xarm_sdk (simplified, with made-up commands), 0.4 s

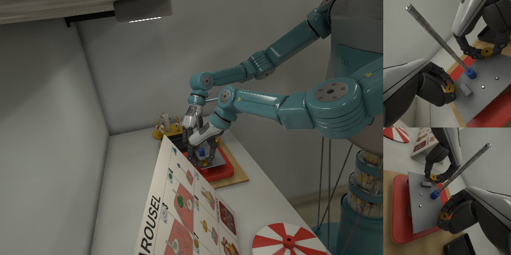R 596 -135 879, -1 -1 -100, 65 76 -1, 18, tips 17 30 124, 24 62 125, 7 63 125. L 580 -11 879, -1 -1 -100, -100 -2 1, 18, tips 14 -30 124, 24 -63 125, 6 -62 125. Base. Camera 624 678 1338, -3 -90 -44, -99 9 -13
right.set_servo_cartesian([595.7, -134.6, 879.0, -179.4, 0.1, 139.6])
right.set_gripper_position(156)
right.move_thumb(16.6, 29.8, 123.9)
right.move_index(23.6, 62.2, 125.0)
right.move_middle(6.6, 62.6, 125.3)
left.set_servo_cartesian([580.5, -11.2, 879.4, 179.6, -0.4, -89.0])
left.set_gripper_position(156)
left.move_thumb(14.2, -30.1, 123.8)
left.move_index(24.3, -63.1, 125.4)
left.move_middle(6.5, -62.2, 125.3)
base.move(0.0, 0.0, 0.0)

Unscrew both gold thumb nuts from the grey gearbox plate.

right.set_servo_cartesian([595.5, -134.2, 880.0, -179.9, 0.2, 168.9])
right.set_gripper_position(27)
right.move_thumb(14.6, 39.8, 120.9)
right.move_index(23.2, 58.0, 124.1)
right.move_middle(6.3, 56.5, 123.1)
left.set_servo_cartesian([580.4, -11.4, 880.2, 179.7, -0.1, -59.5])
left.set_gripper_position(26)
left.move_thumb(16.1, -41.2, 120.8)
left.move_index(23.3, -57.9, 124.0)
left.move_middle(6.1, -55.7, 122.7)
base.move(0.0, 0.1, 0.0)
